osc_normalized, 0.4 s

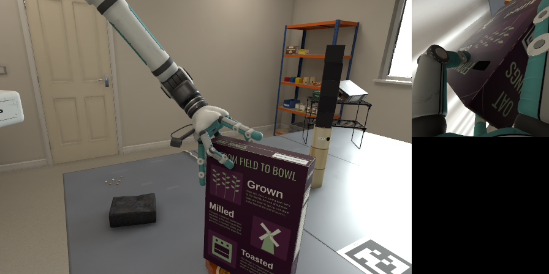R 697 303 369, 71 -26 -65, 34 94 0, 60, tips 0 -38 146, 106 -34 135, 21 31 146, -22 31 146, -98 -32 141. Camera 773 -269 607, -25 92 -31, 96 27 2

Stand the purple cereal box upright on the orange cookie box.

[0.001, -0.002, -0.029, 0.000, 0.000, 0.000, 0.43, 0.000, 0.000, 0.000, 0.000, 0.000, 0.000, 0.000, 0.000, 0.000, 0.000, 0.000, 0.000, 0.000, 0.000, 0.000]
